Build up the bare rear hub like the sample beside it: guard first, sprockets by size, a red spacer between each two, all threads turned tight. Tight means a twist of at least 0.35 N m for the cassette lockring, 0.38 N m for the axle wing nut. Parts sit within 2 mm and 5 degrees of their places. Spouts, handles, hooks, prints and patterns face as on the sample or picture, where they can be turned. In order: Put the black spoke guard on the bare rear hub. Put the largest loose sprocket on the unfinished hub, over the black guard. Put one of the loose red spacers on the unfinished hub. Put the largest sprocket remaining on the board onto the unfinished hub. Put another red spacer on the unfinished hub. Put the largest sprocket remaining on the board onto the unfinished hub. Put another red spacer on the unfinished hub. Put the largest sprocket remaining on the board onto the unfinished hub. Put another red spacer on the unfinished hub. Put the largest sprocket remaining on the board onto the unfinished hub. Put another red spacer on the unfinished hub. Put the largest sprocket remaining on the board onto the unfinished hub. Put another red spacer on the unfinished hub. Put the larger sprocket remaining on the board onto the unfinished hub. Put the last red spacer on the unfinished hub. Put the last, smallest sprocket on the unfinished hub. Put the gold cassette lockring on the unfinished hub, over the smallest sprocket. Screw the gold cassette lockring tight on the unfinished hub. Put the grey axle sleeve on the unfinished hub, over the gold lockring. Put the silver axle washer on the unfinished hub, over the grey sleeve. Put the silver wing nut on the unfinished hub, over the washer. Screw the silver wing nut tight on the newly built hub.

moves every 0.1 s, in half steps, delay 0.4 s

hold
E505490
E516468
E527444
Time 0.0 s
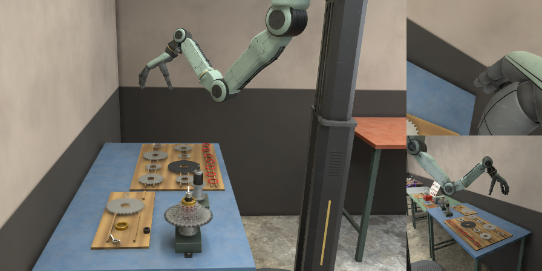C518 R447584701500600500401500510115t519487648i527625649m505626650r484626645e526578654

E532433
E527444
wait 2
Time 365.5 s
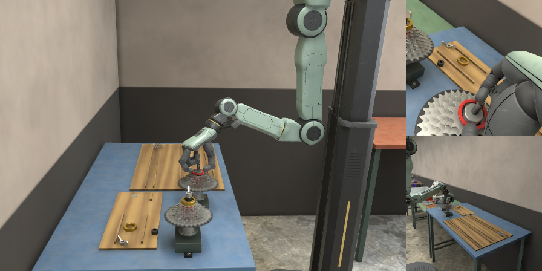C518 R500637563503597478408494461023t522526629i523584631m508553581r487550572e606606604

Rt500499500i500501500
hold
Rt500498500i500502500
Rt499496500i499505500m500500503r500499502
Rt499495503i499506501m500500505r500499505
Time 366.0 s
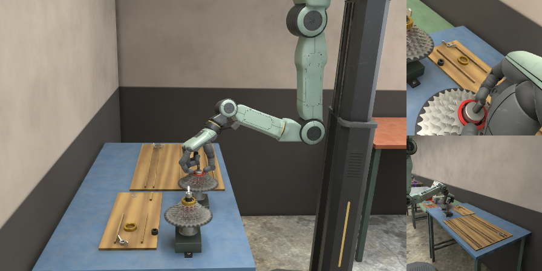C518 R500637563503597478408494461023t523526629i523584631m508553581r487550572e606605604

Rt499497502m500500506r500499505
Rm500500505r500499504
Rr500499503
R500498500
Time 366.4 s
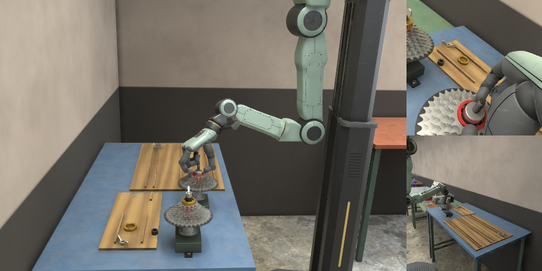C518 R500637563503597478408494461028t522523629i522587631m508552583r487550574e606605604

R500482500m500500501
R500462500502500500500
R502448498514500503500
R500442496524500504500
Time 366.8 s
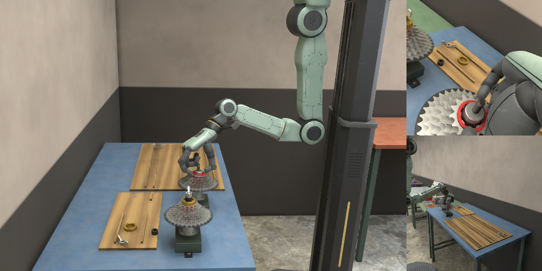C518 R500637563503597478408494461030t522522630i522591632m508552589r487548579e606605604

R496446504528502503500
R493456513526502503500
R495476511
R498494504504498500500
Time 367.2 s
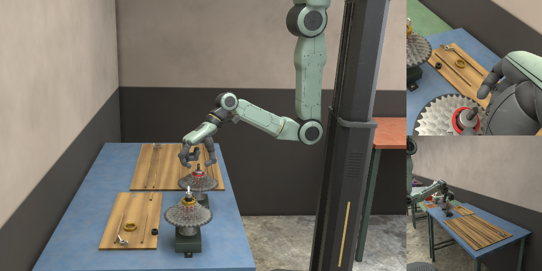C518 R500630564502598483408495461031t521521631i522591632m508552589r487548580e604606604

R500500502
hold
Ri500501501
Rt501498504i500505507m500500506
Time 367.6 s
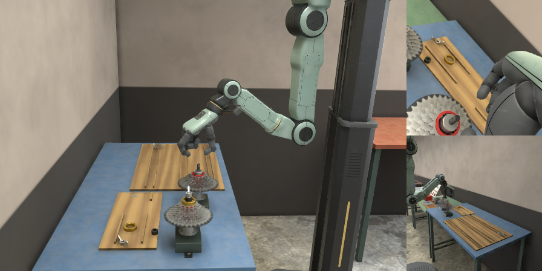C518 R499621566500600499408499462031t521521631i522591632m508552590r487548580e597606603

Rt501488514i502516516m499508529
Rt501476517i506527516m499537553
Rt499470511i508526508m501567550
Rt500479504i503513502m505562530
Rt498491499i503504500m500535506
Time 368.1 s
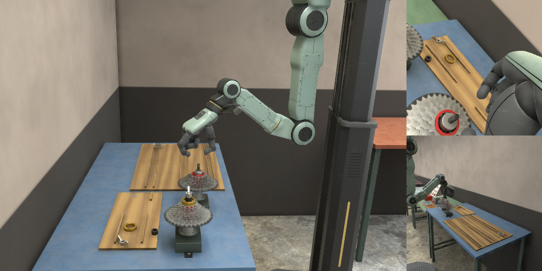C518 R499621566500600500408500461032t522521632i521593634m508552591r487548580e596606603

Rt498497499i502501500m500515500
Ri502500500
hold
hold
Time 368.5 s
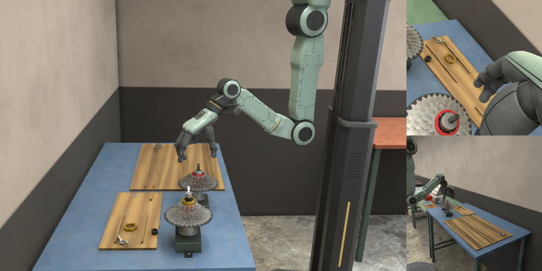C518 R499621566500600500408500461108t522490648i528624649m508611650r487548580e596606603

hold
hold
hold
hold
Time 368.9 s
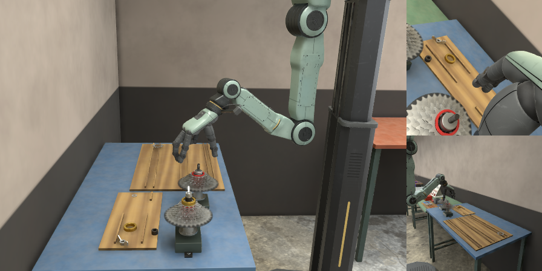C518 R499621566500600500408500461115t520487647i530623650m509625650r487548580e596606603

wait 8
R498498504t500502501i501500500
R492496521500502500500t500509501i500497500m500496500
R484492544t500512501i500493500m500493500
R477492569500502500500t500513501i500492500m500490500
R471496587500504500500t499511500i500493499m500490500
R468498596500506500500t499511500i500493499m500489500
R466498598500506500500t500511500i500492499m500489500
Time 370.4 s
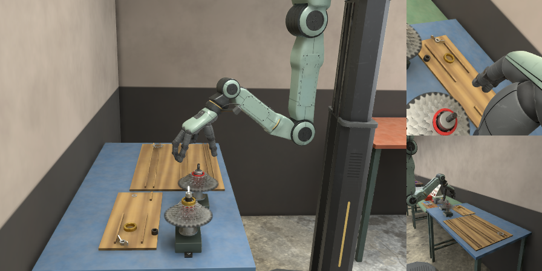C518 R498620568500600500408500462114t520490648i531621651m509625650r487548580e596606603

R466498600502506500500t500505500i500491500m500489500
R466498600502506500500t500503500i500490500m500489500
R466500600502506500500t500502500i500495500m500495500
R466500600502506500500i500496500m500496500
